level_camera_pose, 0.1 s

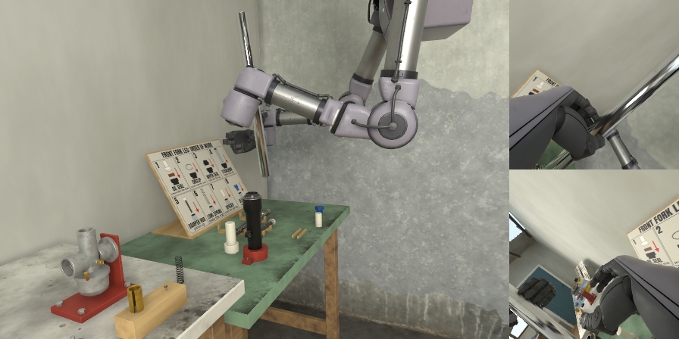R -47 109 1171, 11 0 -99, -99 0 -11, 45, tips 15 16 124, 23 77 125, 5 77 125, -11 40 66, -27 38 60. L -5 -1 1057, 59 1 81, 81 0 -59, 22, tips 15 -29 124, 22 -66 126, 5 -66 126, -12 -63 121, -31 -60 109. Base. Camera 415, -1 18 98, 100 6 0
R488527543511500401401500489045t500500500i500500500m500500500r500500500l500500500 L499500514559501581581500441022t500500500i500500500m500500500r500500500l500500500 B500500500

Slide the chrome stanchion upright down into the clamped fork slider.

R489527543511500401401500489045 L499499515559500581581500441008t510452472i497531486m500518491r501506498l500499500 B497534549
